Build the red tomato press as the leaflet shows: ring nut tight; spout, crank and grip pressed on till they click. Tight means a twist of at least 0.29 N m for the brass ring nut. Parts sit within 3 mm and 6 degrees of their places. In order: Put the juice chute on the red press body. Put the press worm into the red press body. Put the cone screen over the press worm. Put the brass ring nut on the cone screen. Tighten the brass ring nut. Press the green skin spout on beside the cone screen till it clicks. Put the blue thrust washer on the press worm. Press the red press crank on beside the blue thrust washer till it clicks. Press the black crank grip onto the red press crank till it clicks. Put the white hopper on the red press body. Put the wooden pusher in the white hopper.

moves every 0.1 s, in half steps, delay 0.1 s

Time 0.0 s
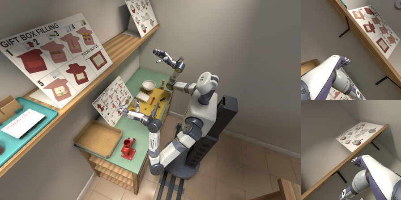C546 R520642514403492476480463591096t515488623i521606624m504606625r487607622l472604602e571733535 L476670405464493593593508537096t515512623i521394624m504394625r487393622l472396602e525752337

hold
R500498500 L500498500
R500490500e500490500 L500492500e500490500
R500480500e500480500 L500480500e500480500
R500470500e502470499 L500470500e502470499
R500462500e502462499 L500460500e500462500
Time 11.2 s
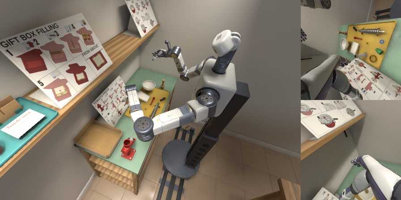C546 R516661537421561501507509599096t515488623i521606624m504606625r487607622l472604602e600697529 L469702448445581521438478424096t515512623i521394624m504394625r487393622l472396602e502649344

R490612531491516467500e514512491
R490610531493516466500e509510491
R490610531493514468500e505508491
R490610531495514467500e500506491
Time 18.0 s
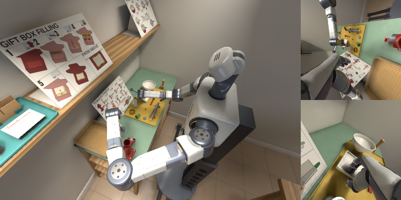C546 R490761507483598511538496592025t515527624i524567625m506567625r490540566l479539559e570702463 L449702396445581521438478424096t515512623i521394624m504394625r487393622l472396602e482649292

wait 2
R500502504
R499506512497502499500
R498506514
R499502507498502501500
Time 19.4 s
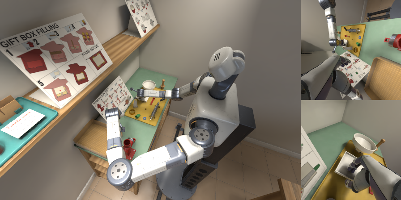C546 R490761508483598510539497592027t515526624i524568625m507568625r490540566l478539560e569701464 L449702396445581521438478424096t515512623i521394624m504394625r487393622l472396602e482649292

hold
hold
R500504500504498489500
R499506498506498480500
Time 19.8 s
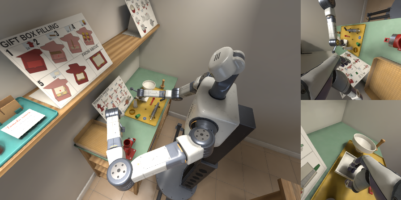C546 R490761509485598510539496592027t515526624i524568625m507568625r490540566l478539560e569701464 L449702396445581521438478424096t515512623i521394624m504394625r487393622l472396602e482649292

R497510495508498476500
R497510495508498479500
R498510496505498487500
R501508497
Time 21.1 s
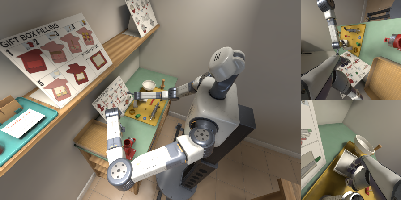C546 R491764507503599514533486593017t515531624i524563625m507564625r490540566l478539560e561698461 L449702396445581521438478424096t515512623i521394624m504394625r487393622l472396602e482649292

R502502495500496496500t502518494i499491497m499492497r500500497l501500497
Rr500500497
Rt499492503i501504501m500502502r500500501l500500501
Rt499486504i501506502
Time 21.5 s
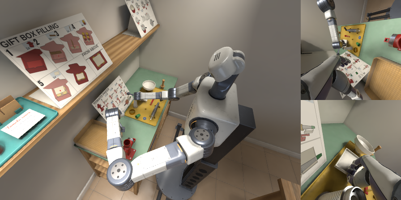C546 R491764506504599514531485594001t516542621i523557624m506558623r490540564l479539557e561698461 L449702396445581521438478424096t515512623i521394624m504394625r487393622l472396602e482649292

Rt499485504i501507502m501505503
Rt500494501i500502500m501502500l500500501
Rt500506500i500495500m500496500
R500502500504500498500m500495500
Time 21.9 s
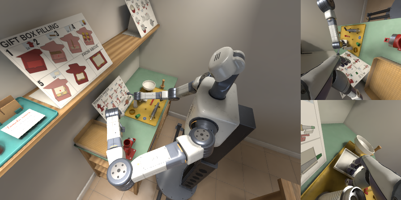C546 R491764506504599514531485594017t515530625i524562625m507562625r490540566l479539559e561698461 L449702396445581521438478424096t515512623i521394624m504394625r487393622l472396602e482649292

R500502500507500497500t500507500
R499502498t500506500i500494500m500495500
Rt500505500i500495500m500495500
Rt500506500i500494500m500495500
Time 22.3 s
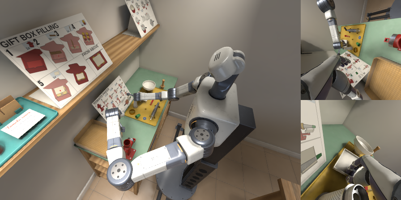C546 R491764506506598518531481593002t515538625i524555626m506555625r490540566l478539559e560698460 L449702396445581521438478424096t515512623i521394624m504394625r487393622l472396602e482649292

Rt500504498i499498499m500499499
Rt501511496i498496498m500497498r500500498l500500499
R500500500t502518492i498493496m499493496r500500497l501500497
R500490500t502520491i498491496m499491495
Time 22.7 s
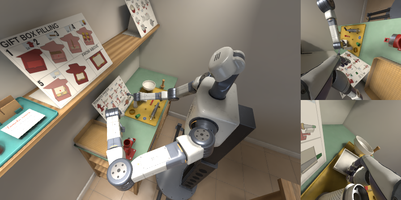C546 R491764506506598518531482593000t515540624i523553625m507554625r490540564l478539558e560698460 L449702396445581521438478424096t515512623i521394624m504394625r487393622l472396602e482649292

R500478500498500501500t502519492i498490496m499491495r500500497
R500468500496500502500r500500497l501501498
R500466500496500502500l501500498
R501466502496500502500t502518493r500500497l500500498
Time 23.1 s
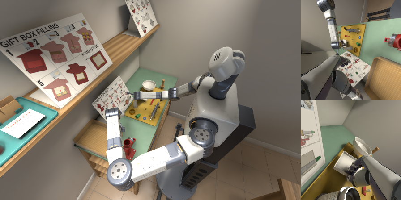C546 R491759506505599516531483594000t515541624i524554625m506554625r490540561l479540555e562698462 L449702396445581521438478424096t515512623i521394624m504394625r487393622l472396602e482649292

R501468502l500500498
R500478500
Rr500501498l500501498
hold
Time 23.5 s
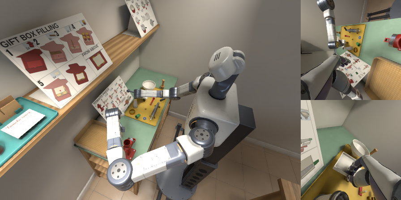C546 R491755506504599515531484594000t515541624i524554625m506554625r490540559l479540553e563698463 L449702396445581521438478424096t515512623i521394624m504394625r487393622l472396602e482649292

hold
R506484495498490501500m499491495r500501498l500501499
R515466486496478502500
R523448478495466503500e573512541
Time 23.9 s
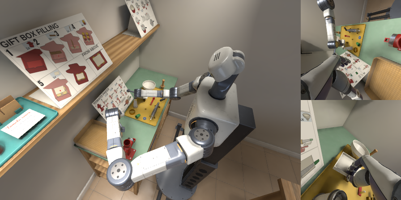C546 R492752505503599514525485596000t515541624i524554625m506554625r490541557l478541552e568699465 L449702396445581521438478424096t515512623i521394624m504394625r487393622l472396602e482649292

R527440474495460503500t502517493r499502499l500501499
R528436471495458503500
R528436471495458503500
R525436473495458503500
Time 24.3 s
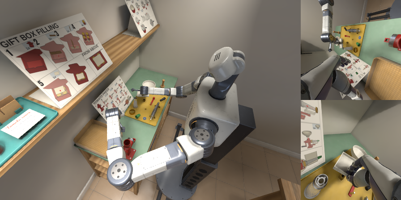C546 R497740499498599511499489599000t515541624i524554625m506554625r490543556l478542551e582700473 L449702396445581521438478424096t515512623i521394624m504394625r487393622l472396602e482649292

R525438473494458501500
R524442471492458502500
R525444468493458503500e555474540
R520448464493458503500
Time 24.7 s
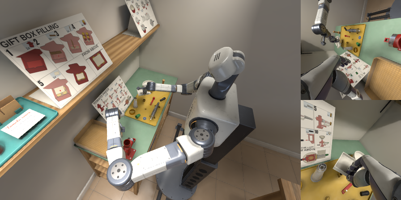C546 R502729493494600505471493595000t515541624i524554625m506554625r490543556l478542551e594697480 L449702396445581521438478424096t515512623i521394624m504394625r487393622l472396602e482649292

R517454461495458503500
R512460456495458503500
R511466453495458503500
R508472447493456503500
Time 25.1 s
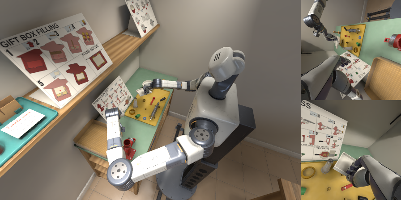C546 R504721485491600500446495584000t515541624i524554625m506554625r490543556l478542551e601692486 L449702396445581521438478424096t515512623i521394624m504394625r487393622l472396602e482649292

R505478445493456503500
R503482441493458503500
R498488436495458503500
R497494433495458503500
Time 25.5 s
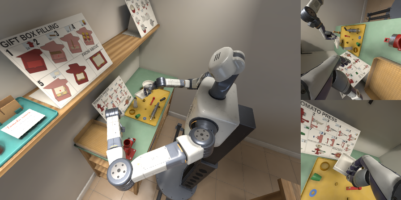C546 R505717473490599493424497565000t515541624i524554625m506554625r490543556l478542551e605689488 L449702396445581521438478424096t515512623i521394624m504394625r487393622l472396602e482649292

R493496430493458503500
R494498427493458503500
R492498428493458503500t501517493m500490495e494494505
R492500428495458503500
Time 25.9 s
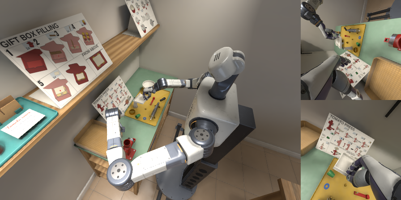C546 R504717459491599487409498542000t515541624i524554625m506554625r490543556l478542551e605689489 L449702396445581521438478424096t515512623i521394624m504394625r487393622l472396602e482649292

R492500428495458503500
R492500428493458503500
R492500428493458503500
R492500426493458503500
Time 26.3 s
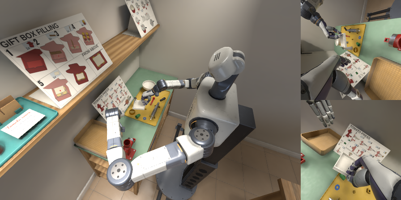C546 R502717445494598481401497515000t515541624i524554625m508554625r490543556l478542551e602689489 L449702396445581521438478424096t515512623i521394624m504394625r487393622l472396602e482649292

R492500426493458503500
R492500428493458503500
R492498428495458503500
R491500429495458503500
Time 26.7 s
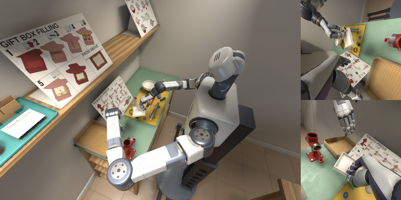C546 R501717431498597476401495487000t515541624i524554625m508554625r490543556l478542551e595690487 L449702396445581521438478424096t515512623i521394624m504394625r487393622l472396602e482649292

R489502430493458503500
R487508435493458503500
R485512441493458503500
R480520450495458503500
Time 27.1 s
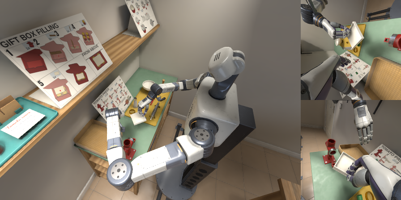C546 R499718418504596473409492460000t515541624i524554625m508554625r490543556l478542551e587691485 L449702396445581521438478424096t515512623i521394624m504394625r487393622l472396602e482649292

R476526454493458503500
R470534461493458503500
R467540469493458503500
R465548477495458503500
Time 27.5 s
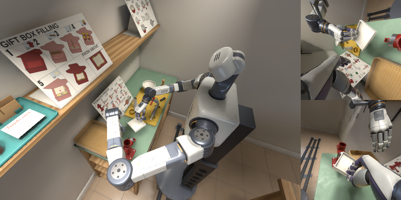C546 R494724410510595471424489436000t515541624i524554625m508554625r490543556l478542551e577693480 L449702396445581521438478424096t515512623i521394624m504394625r487393622l472396602e482649292

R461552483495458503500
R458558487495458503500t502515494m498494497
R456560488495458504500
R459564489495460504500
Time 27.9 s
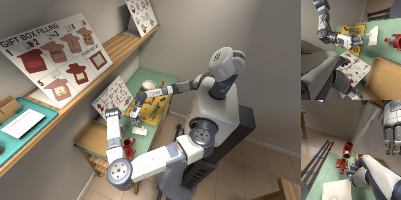C546 R486735407517594471444485418000t515545623i523551624m506551624r490543556l478542551e565693472 L449702396445581521438478424096t515512623i521394624m504394625r487393622l472396602e482649292

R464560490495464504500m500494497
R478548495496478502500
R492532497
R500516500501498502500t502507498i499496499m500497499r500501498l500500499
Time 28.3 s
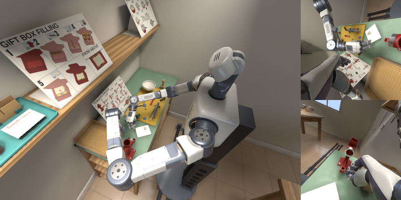C546 R481744406521594472459482411000t515545623i523551624m506552624r490543556l478542551e556693464 L449702396445581521438478424096t515512623i521394624m504394625r487393622l472396602e482649292

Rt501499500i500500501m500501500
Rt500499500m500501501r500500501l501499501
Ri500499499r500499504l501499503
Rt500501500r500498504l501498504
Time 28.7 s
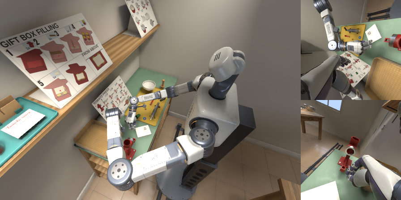C546 R482745406520594472459482410000t515542623i523552626m506553625r490543556l478542551e556694463 L449702396445581521438478424096t515512623i521394624m504394625r487393622l472396602e482649292

R501498506497504495500t501501500i500500499r500499503l501499502 L504504503502494499500
R505494520494512487500t500494501i501507501m500506500r500498503l501499504 L512510506505484497500
R509490533491520480500t500486501i502513501m500513500r500497504l500499504 L520516510506474495500
R514486542487526477500t500483501i500515500m500515500r500499506l500499503 L528522513510466493500
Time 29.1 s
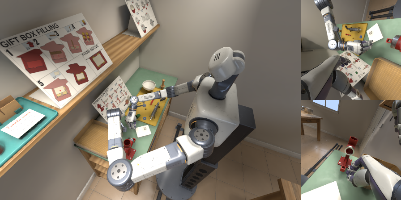C546 R482744409524591467452482414005t515538624i524558626m506558625r490540561l479540556e558694465 L451704397444581518445481419096t515512623i521394624m504394625r487393622l472396602e482650292

R514484544485528474500l500500502 L530524517512462492500
R515484546484530472500r500501503l500500502 L530524517512462492500
R515482546484530472500r500500502 L530524517512462492500
R515484546484530472500r500500501 L531526514511460490500
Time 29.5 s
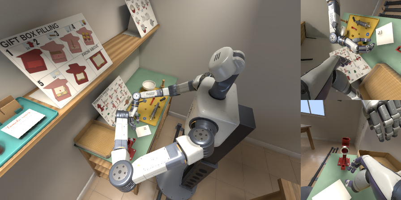C546 R486740417532582453433484427028t515525625i524568625m506569625r490540566l478540559e564694470 L457708400445583510467489406096t515512623i521394624m504394625r487393622l472396602e483656293

R515484546484530472500l501500501 L529526515512460492500
R515484546486530471500 L529524515512460492500
R517484545486530471500 L530524517512460492500
R517484545484530472500 L529524515510460493500
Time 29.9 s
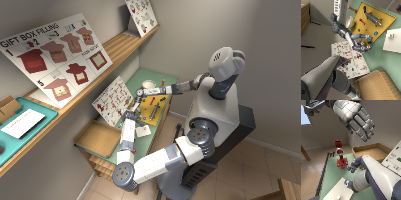C546 R489737425536571439418492443028t515525625i524568625m506569625r490540566l479540559e570694475 L463713402448586502492498400096t515512623i521394624m504394625r487393622l472396602e486666296

R518486547484530472500e538494528 L530524517510460493500
R518486547484530472500 L529526515512460492500
R518484547484528472500 L529526515512460492500
R517486545484530470500 L529526515512462492500
